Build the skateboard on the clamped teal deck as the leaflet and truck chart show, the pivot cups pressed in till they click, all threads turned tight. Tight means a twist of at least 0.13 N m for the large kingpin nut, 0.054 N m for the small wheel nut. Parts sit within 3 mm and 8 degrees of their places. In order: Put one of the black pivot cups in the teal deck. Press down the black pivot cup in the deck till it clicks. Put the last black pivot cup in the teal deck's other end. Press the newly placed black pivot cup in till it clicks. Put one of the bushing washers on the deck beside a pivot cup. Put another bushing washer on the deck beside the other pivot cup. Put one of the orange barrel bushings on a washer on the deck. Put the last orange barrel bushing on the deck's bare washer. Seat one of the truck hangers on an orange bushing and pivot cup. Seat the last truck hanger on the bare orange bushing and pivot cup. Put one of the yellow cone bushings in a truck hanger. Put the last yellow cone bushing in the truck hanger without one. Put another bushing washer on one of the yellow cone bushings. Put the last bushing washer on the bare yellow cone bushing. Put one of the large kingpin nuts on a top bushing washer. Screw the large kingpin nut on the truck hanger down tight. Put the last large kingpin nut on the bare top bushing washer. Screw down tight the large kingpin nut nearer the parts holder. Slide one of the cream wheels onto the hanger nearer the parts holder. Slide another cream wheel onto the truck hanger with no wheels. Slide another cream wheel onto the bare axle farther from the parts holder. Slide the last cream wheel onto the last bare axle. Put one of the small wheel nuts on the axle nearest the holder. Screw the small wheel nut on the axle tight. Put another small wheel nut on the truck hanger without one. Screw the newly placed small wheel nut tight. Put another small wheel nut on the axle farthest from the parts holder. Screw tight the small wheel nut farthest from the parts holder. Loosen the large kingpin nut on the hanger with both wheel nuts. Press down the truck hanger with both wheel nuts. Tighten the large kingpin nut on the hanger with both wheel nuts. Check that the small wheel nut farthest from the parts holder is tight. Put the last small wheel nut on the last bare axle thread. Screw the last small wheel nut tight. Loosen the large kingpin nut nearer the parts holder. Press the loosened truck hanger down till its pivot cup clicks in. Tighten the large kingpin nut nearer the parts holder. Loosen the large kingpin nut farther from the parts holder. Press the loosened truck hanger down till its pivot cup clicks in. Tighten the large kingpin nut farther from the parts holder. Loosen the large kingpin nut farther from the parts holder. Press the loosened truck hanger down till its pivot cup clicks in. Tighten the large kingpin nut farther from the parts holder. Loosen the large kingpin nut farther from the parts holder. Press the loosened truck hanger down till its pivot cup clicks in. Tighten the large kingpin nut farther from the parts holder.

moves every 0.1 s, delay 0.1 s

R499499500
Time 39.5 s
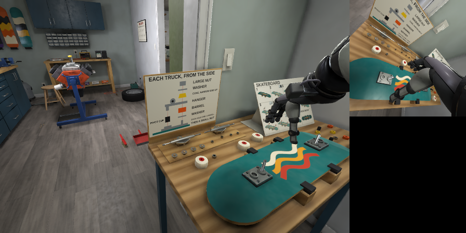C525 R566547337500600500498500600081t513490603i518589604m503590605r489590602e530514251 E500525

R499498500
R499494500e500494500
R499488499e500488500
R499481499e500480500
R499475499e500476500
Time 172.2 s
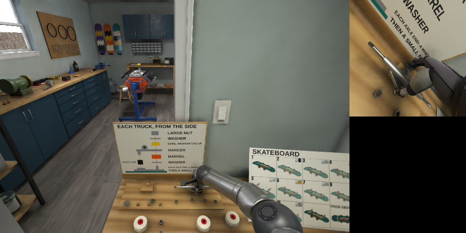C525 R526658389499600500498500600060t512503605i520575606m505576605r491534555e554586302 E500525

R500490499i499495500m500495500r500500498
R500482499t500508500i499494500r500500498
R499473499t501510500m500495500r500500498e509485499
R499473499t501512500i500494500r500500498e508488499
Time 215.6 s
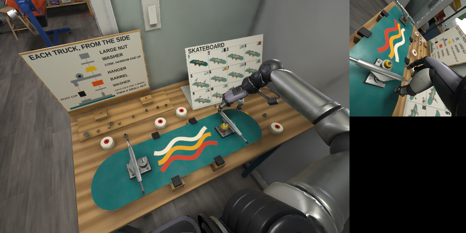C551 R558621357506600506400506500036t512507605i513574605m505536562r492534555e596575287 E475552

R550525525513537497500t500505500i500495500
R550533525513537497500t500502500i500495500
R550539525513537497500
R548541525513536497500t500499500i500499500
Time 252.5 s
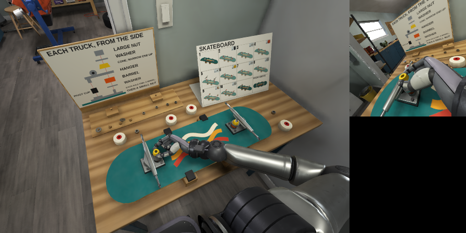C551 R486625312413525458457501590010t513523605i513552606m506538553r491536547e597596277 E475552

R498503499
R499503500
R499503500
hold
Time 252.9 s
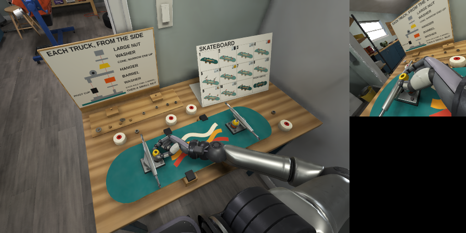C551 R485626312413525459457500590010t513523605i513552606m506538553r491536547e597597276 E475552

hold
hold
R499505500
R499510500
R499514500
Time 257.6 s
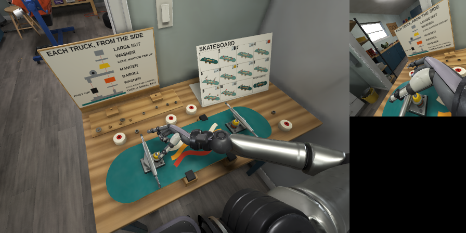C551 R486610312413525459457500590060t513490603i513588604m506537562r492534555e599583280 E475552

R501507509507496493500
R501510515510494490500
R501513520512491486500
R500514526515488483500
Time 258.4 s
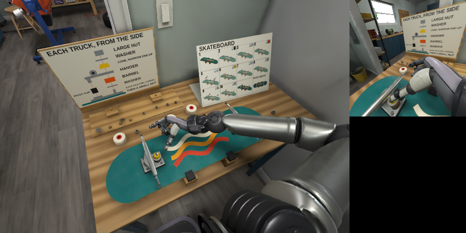C551 R487618324432558454440492579060t513490603i513588604m506537562r492534555e593573293 E475552

R476504547524481474500e453476546
R465498548525482474500e445481546
R455493547525483476500e438484543
R444488543525486478500e431491540
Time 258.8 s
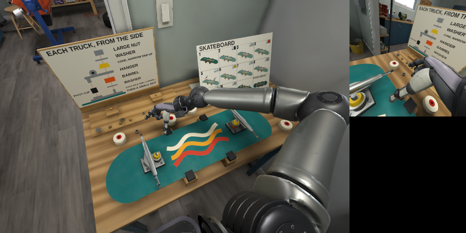C551 R481621339463585462422493562060t513490603i513588604m506537562r492534555e578564308 E475552

R434484537523489481500e428498534
R427480530522492485500e425504528
R423479522519495488500e423508521
R422479513516498492500e423510514
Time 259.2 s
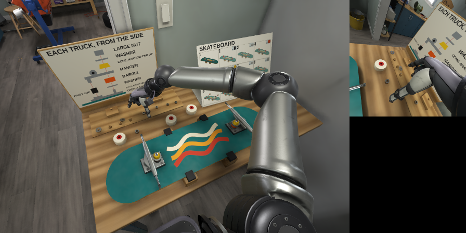C551 R462617353489598483412498548060t513490603i513588604m506537562r492534555e555562320 E475552

R424481505513500494500e428514506
R429484498510503496500e432515500
R436487493507505498500e436518496
R444491489504506499500e443518492
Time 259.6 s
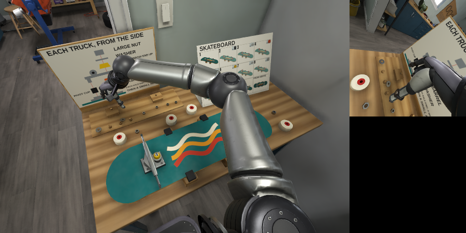C551 R438611357497600499411498546060t513490603i513588604m506537562r492534555e530566324 E475552

R452495486502507499500e451517489
R461499485500507499500
R469500486499506499500
R477501488499505500500
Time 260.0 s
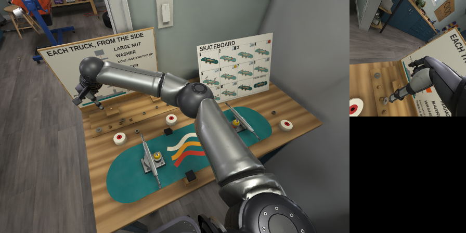C551 R421609354499600501415499553060t513490603i513588604m506537562r492534555e513572320 E475552

R484501490
R491500493500502500500
Re492514496
Re495515498
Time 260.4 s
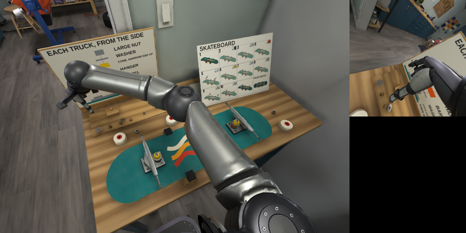C551 R414609351500600500417500556060t513490603i513588604m506537562r492534555e506571318 E475552

hold
R500500499
hold
R500499499500500500500
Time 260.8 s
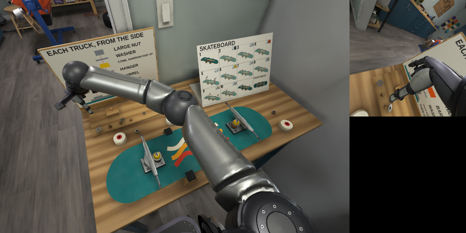C551 R414609350500600500418500557060t513490603i513588604m506537562r492534555e505575317 E475552

R500506499t500508501i500494501
R500527499t500512498i500488495
R500549499t500515491i500488491
R500564498t500512488i500491489e501531497
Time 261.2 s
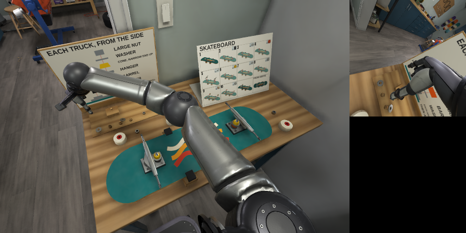C551 R414612350500600500418500557051t513496604i512581606m506537562r492534555e505576317 E475552

R500569498t500510489i500492489e499534494
R500570498t500505497i500496498e497535491
R501564498t500507499i501493498m500500499r500500499e494530491
R501543498t500501498i500498498m500500501r500500501e496521493
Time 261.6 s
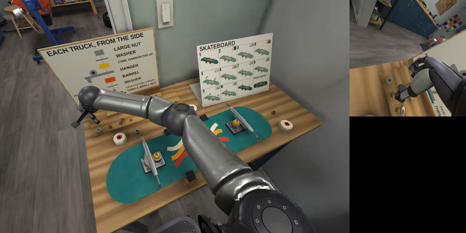C551 R414634350500600500418500557030t513510592i513568593m506537562r492534555e505586315 E475552

R501521499i500499497r500500501
Rt500500498i500500498m500500501r500500501
R500500499t500503499i500499499
Rt501509498i502490497m500500498r500500498
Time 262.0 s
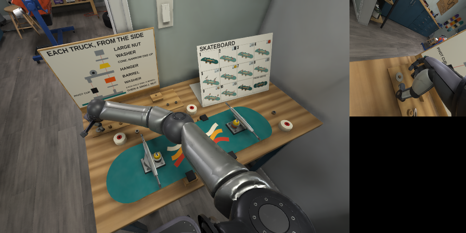C551 R414645350500600500418500557028t513512591i513566592m506537563r492534556e504592314 E475552

Rt500502500i500498500m499500500r500500499
Rt501506499i501494499m500500499r500500499
Rt500497501i499504502m500500501r500500501
R500498498
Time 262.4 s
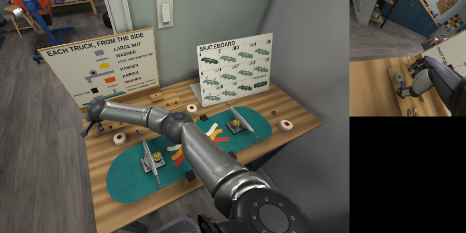C551 R414645350500600500418500557020t513517590i514561591m505537562r492534555e504592314 E475552

hold
hold
hold
R497510502
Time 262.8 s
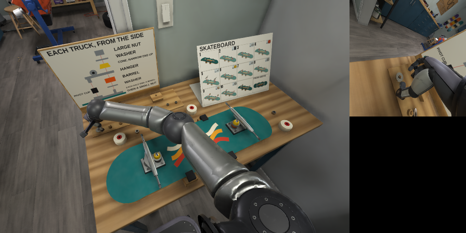C551 R414645350500600500418500557024t513515591i513564592m505537563r492534556e504592314 E475552

R494519505
R493526505
R495523503
R498516500
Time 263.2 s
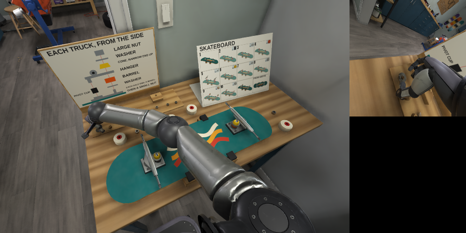C551 R413651351500600500418500557024t514514591i513564592m505537563r492534556e501593311 E475552

hold
hold
hold
hold
Rt501505500i501495500
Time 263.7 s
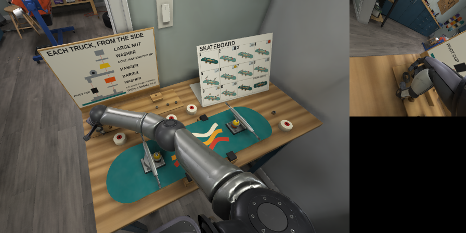C551 R412654351500600500418500557024t514514591i513564592m505537563r492534556e499594309 E475552

hold
Rt500504500i500495500
R500499500t500502500i501495500
Rt500502500i501495500
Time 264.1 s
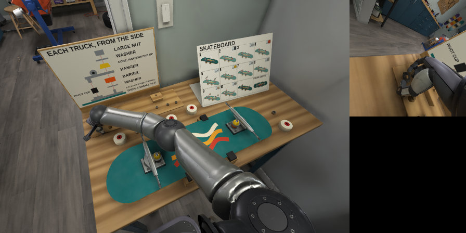C551 R412654351500600500418500557017t514519591i514559592m505537563r492534556e499595309 E475552

Rt500502500i501495500
Rt500503500i500495500
Rt500503500i500495500
Rt500500499i500499499
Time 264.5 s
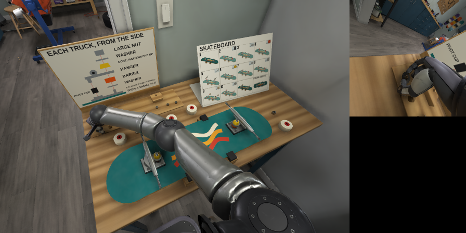C551 R412654352500600500418500557012t514521591i515554592m505537563r492534556e499594309 E475552

Rt500502498i500497498m500500499r500500499
Rt500504498i501496497m500500497r500500497
Ri501495498
R501496499t500506498i501493497m500500497
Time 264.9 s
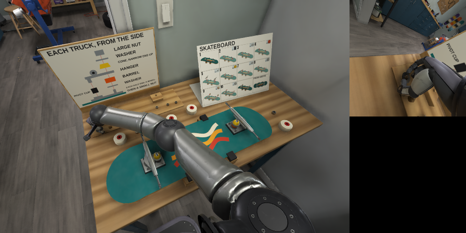C551 R412654352500600500418500557012t514521591i515554592m505537561r492534554e499594309 E475552

R500491499m500500497r500500498
R500485499r500500498
R500480499
R500473499m500500497r500500498
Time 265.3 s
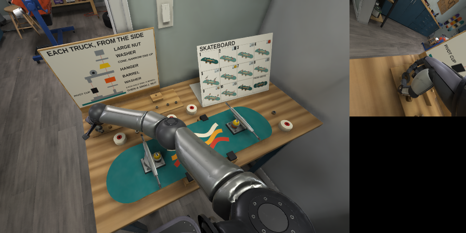C551 R412651352500600500418500557012t514522591i514554592m505537558r492534552e499594310 E475552

R501467499e507487509
R500469499e506488507
R501479499m500500498r500501498e504495504
hold
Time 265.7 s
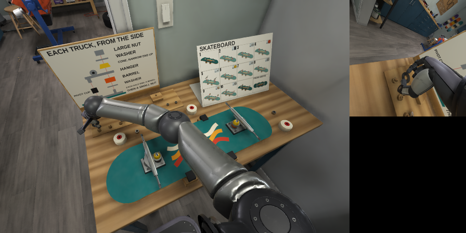C551 R412642352500600500418500557012t514522591i514554592m505537555r492534550e502589313 E475552

hold
Rm500501499r500501498
hold
B499499500
B495493500
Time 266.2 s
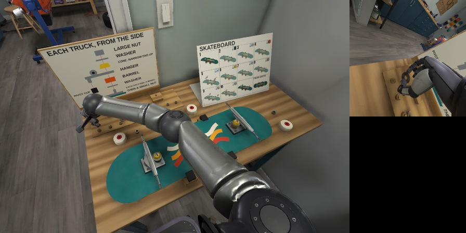C551 R412641352500600500418500557012t514522591i514554592m505538553r492535547e502589313 E475552

B486481499
B476468499
B470459499
B468456498
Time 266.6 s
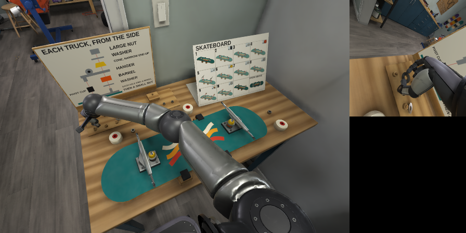C551 R413641351501600500418501557012t514522591i514554592m505538553r492536547e504589313 E475552

B470459498
B476468499
B485480500
hold
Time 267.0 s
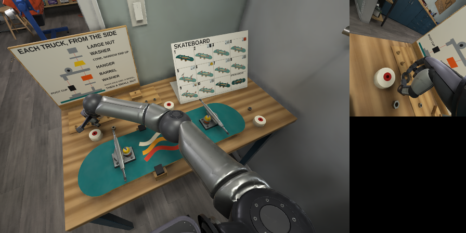C551 R412640352500600500418500557012t514522591i514554592m505538553r492536547e500589313 E475552

hold
hold
hold
R502498499
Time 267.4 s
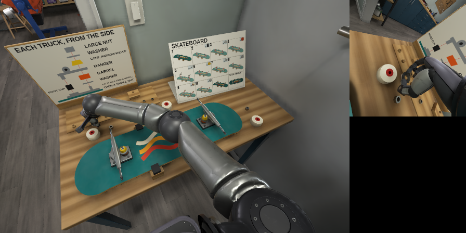C551 R413641351500600500418500557012t514522591i514554592m505538553r492536547e502589313 E475552

hold
hold
hold
hold
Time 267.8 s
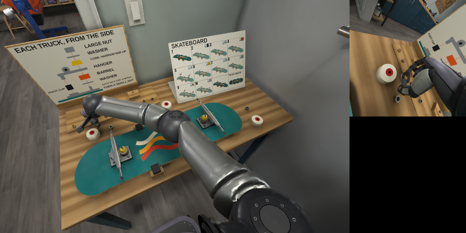C551 R412641352500600500418500557012t514522591i514554592m505538553r492536547e502589313 E475552

hold
R511484489500504500500
R523469479500509501500
R534458471499513501500e545486523
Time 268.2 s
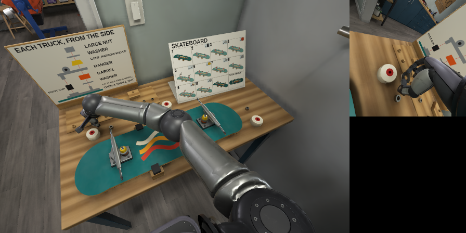C551 R414638350500600500419500558012t514522591i514554592m505538553r492536547e503589314 E475552

R540458467499514501500e545487519
R540464466499514501500e540490514
R540472465499514500500e536492510
R543481463499516500500e534496507
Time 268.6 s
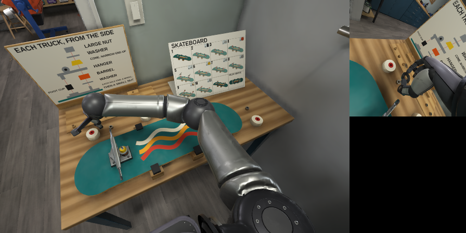C551 R426625340498600500429499570012t514522591i514554592m505538553r492536547e518584321 E475552

R546488460499517500500e533499505
R549492458499518501500e532502503
R549493458498518501500e530501502
R543495463498516501500e522502500
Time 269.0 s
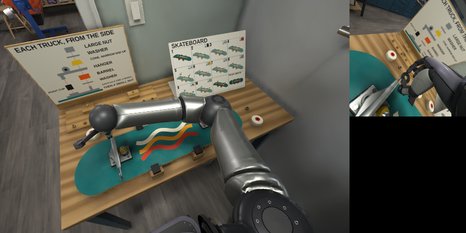C551 R441621327497600499444499583012t514522591i514554592m505538553r492536547e529584323 E475552

R534499470499513500500e517503500
R522509479499509499500e510507499
R513517487e506510498
R506516493
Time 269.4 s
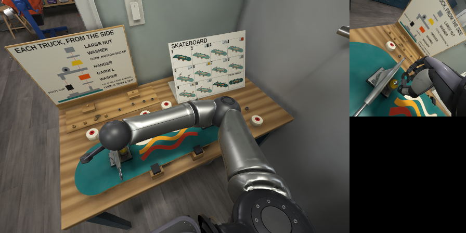C551 R452622318496600498456499590012t514522591i514554592m505538553r492536547e536585323 E475552

R502510497
hold
hold
hold
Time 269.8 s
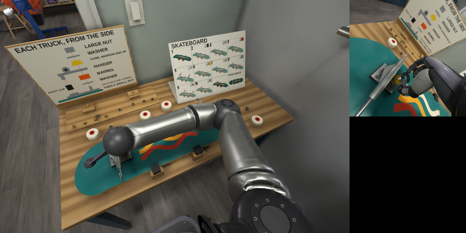C551 R453625317496600498457500590012t514522591i514554592m505538553r492536547e536587322 E475552

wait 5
R499502499500500502500
R498504499500500503500
R499505499
R499504500
hold
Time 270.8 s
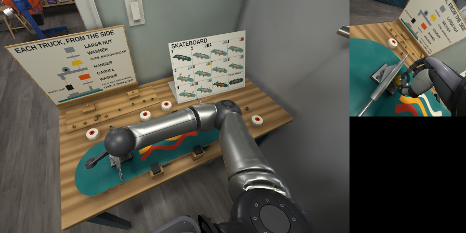C551 R453627317494600498457499590012t514522591i514554592m505538553r492536547e537588322 E475552

hold
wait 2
R500500498
R500501498500500501500
R500503498
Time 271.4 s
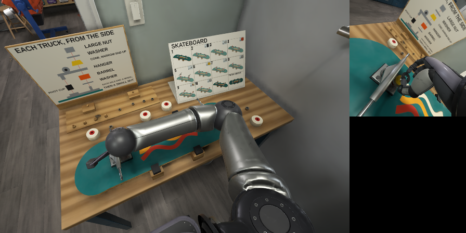C551 R453627317494600498457499590012t514522591i514554592m505538553r492536547e537588322 E475552

R500504499
hold
hold
hold
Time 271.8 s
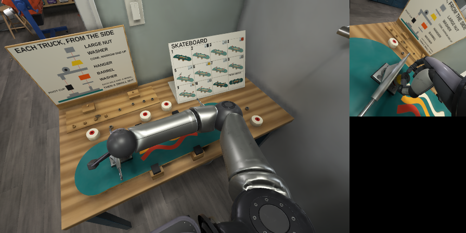C551 R453628317493600498457499590012t514522591i514554592m505538553r492536547e538589322 E475552

hold
R499503499
R499506499
R499506499
hold
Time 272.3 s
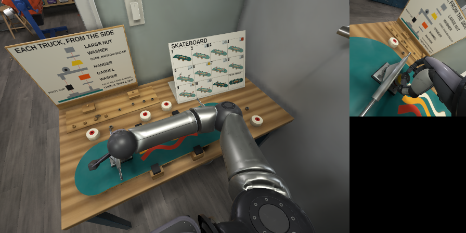C551 R453630317493600498457499590012t514522591i514554592m505538553r492536547e538589322 E475552

hold
R500500499
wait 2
Rt500503498i501497499
Rt501500500i500499500
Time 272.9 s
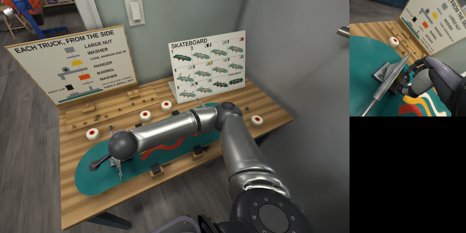C551 R453631317493600498457499590012t514522591i514554592m505538553r492536547e538590322 E475552

Rt500498500i500502500
Rt499496501i499503500
Rt499495500i499505500
Rt499494500i499509499m500499504r500499504
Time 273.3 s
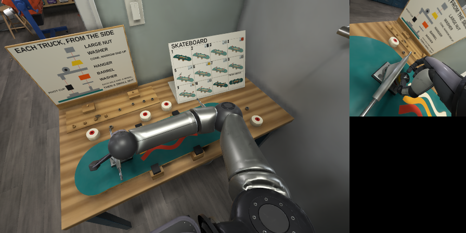C551 R453630317493600498457499590016t514519592i514557592m505538553r492536547e538590322 E475552

Ri499507499m500498506
Rt500498499m500499506r500500506
Rm500500505r500499505
Rm500500504r500499504
